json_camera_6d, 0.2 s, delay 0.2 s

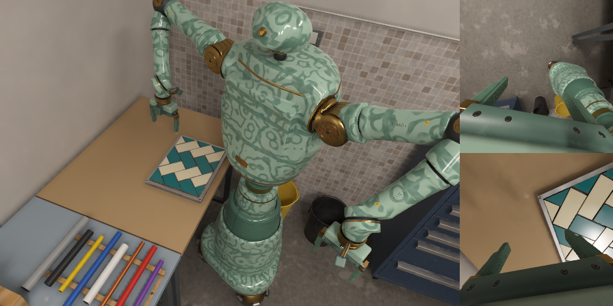R -285 -128 1376, -9 72 69, 86 40 -31, 110. L 297 308 889, -9 72 69, -68 -55 48, 110. Base. Camera 1808, 8 -72 -69
{"right": {"position": [-0.285, -0.128, 1.376], "rotation": [0.496, -0.569, 0.656, 0.864, 0.400, -0.307], "gripper": 0.110}, "left": {"position": [0.297, 0.308, 0.889], "rotation": [-0.724, 0.432, -0.538, -0.684, -0.548, 0.481], "gripper": 0.110}, "base": [0.000, 0.000, 0.000]}

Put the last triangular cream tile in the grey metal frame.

{"done": true}
